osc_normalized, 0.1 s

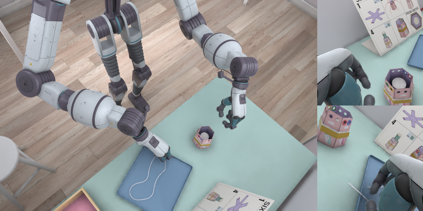R 636 -232 820, 3 1 -100, 95 30 3, 5, tips 24 40 133, 26 76 135, 8 54 93. L 703 69 915, -10 -33 -94, -96 27 1, 6, tips 24 -40 133, 26 -77 135, 8 -54 93. Base. Camera 880 -490 1932, -34 32 -88, 60 80 6

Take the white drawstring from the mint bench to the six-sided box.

[-0.006, 0.001, -0.009, 0.000, 0.000, 0.000, 0.99, 0.000, 0.021, -0.002, 0.000, -0.016, -0.002, -0.005, 0.000, -0.022, 0.000, 0.000, 0.000, 0.000, 0.000, 0.000, 0.91, 0.000, 0.000, 0.000, 0.000, 0.000, 0.000, 0.000, 0.000, 0.000, 0.000, 0.000, 0.000]
